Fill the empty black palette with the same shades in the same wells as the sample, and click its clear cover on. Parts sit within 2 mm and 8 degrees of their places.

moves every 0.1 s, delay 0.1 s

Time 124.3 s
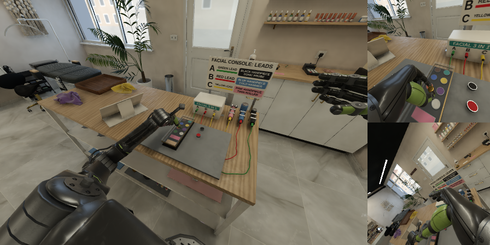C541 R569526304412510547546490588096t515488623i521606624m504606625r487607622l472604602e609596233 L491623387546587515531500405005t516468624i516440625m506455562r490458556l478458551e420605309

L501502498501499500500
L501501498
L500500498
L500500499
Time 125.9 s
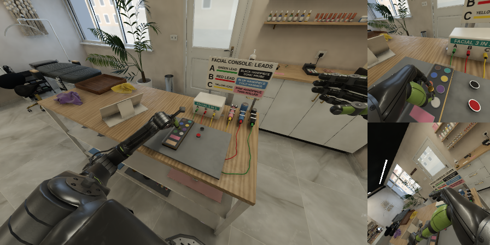C541 R569526304412510547546490588096t515488623i521606624m504606625r487607622l472604602e609596233 L491626387546587517533501405005t516468624i516440625m507455562r490458556l478458551e420607308

L500502498t501488497r500499499
L500502499
L500503499
L500504499
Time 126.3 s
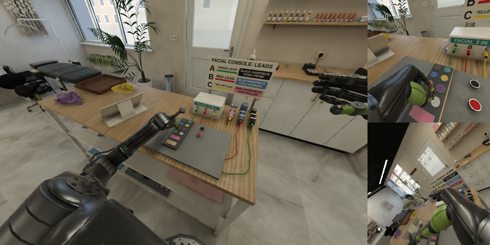C540 R569526304412510547546490588096t515488623i521606624m504606625r487607622l472604602e609596233 L491627387546587517533501406005t516468624i516440625m507455562r490457556l478458551e420607308

hold
hold
L500500499
L500497499
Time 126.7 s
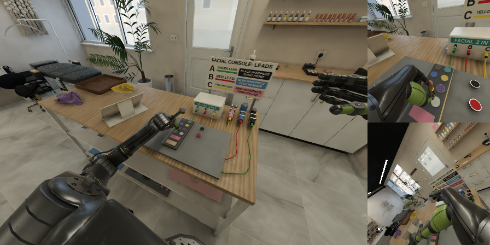C540 R569526304412510547546490588096t515488623i521606624m504606625r487607622l472604602e609596233 L491627387546587517533501406005t516468624i516440625m507455562r490457556l478458551e420607308

L500496499
L500496499
hold
hold
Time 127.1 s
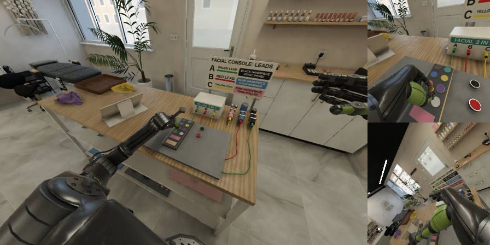C541 R569526304412510547546490588096t515488623i521606624m504606625r487607622l472604602e609596233 L491627387546588516533501405005t515468624i516440625m507455562r490457556l478458551e420607308

hold
L500497499t501490497i501510497
L500498499t500497499i500503499
L500497499t500501500i500499500
L500495499t500503500i500497500
L500490499t501505500i500495500
L500486498t501512500i500487500m500501505r500500503l500502504e499493506
